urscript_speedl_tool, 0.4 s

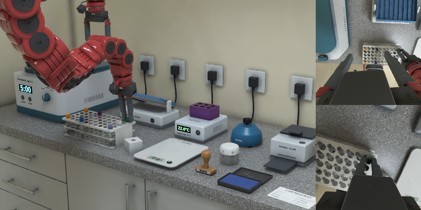R -118 576 1821, 7 99 15, 90 0 -44, 15. L -234 344 2001, 0 100 0, 86 0 -51, 80. Camera 1570, 0 28 96, 100 2 0

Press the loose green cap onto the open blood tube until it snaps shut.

speedl(in_tool([0.008, -0.001, -0.040, 0.00, 0.00, 0.00]), a=5) # right
rq_move(254) # right
speedl(in_tool([0.003, 0.001, 0.002, 0.00, 0.00, 0.00]), a=5) # left
rq_move(0) # left
